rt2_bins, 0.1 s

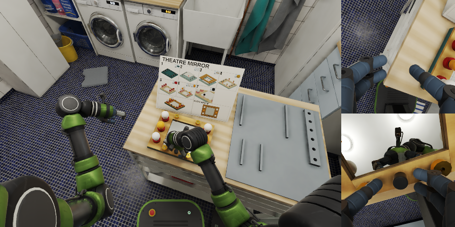R 389 -23 47, 0 0 -100, -54 -84 0, 45, tips 0 -32 145, 12 30 147, -12 30 147. L 509 250 146, 28 -19 -94, 5 -98 21, 32, tips 0 25 146, 12 -24 147, -12 -24 146. Base. Head 0 57. Camera 102 1 827, 54 0 -84, 0 -100 0

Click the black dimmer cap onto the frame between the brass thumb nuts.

0 128 128 130 128 128 128 163 128 128 128 128 128 128 128 128 128 128 128 128 128 128 128 191 128 128 128 128 128 128 128 128 128 128 128 128 128 128
